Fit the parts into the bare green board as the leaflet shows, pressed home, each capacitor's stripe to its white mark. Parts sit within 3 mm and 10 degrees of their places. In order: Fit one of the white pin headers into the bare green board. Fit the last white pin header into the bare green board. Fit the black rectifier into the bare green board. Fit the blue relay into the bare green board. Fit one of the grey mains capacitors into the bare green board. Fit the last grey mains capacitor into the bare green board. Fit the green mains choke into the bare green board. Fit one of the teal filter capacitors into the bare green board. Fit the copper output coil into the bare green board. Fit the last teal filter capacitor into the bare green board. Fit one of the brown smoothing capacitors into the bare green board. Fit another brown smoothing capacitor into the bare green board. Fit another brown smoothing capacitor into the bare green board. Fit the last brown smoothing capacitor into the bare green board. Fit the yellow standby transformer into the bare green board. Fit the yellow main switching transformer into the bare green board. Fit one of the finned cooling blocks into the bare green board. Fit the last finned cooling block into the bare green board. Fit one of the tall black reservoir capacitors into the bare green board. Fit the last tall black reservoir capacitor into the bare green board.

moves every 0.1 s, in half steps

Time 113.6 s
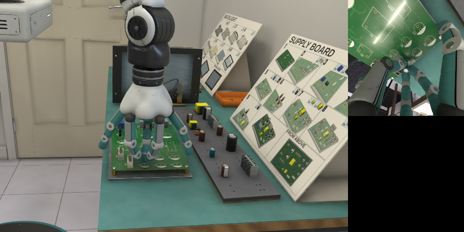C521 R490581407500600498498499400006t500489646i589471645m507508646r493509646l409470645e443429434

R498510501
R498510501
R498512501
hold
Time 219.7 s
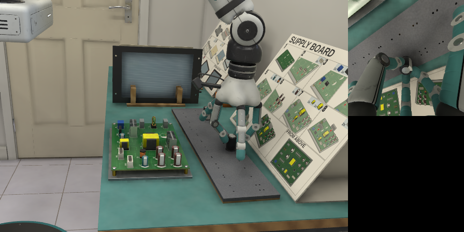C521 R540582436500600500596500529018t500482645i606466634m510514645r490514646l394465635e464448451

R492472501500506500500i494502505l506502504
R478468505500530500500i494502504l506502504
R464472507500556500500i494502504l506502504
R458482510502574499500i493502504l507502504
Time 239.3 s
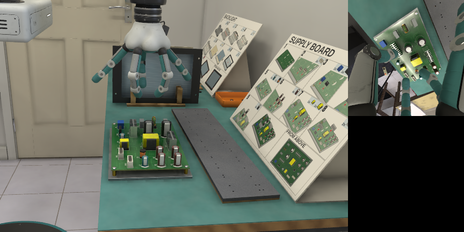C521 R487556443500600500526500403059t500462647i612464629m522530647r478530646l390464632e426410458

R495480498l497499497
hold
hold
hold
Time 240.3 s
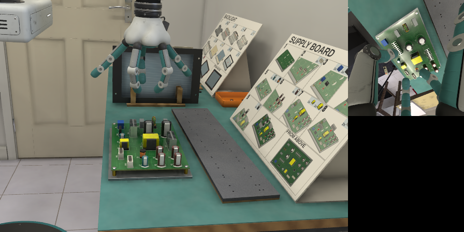C521 R487554443500600500526500403060t500462647i613463629m522531647r478530646l388464630e423409458

done
